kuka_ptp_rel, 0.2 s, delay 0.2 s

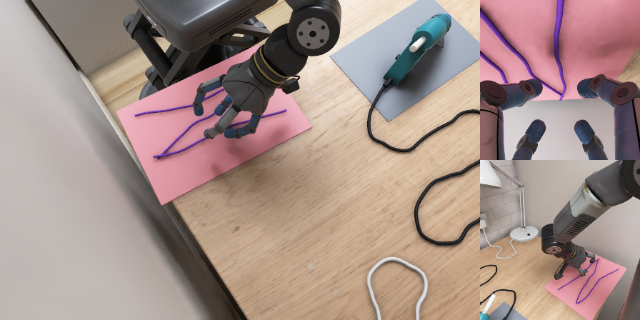R joints -91 36 105 -47 61 90, 157 356 937, 64 -13 -76, 67 58 47, 46, tips 0 -30 123, 30 0 123, 0 29 123, -29 0 124. Torso joints 224. Camera 271 598 1515, -18 -26 -95, -82 57 0

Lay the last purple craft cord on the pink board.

PTP_REL {A1 -0.24, A2 -5.94, A3 0.41, A4 1.74, A5 4.13, A6 -4.03}
GRIP(45.6)
SET_thumb({thumb_x 0.0, thumb_y 1.1, thumb_z 0.4})
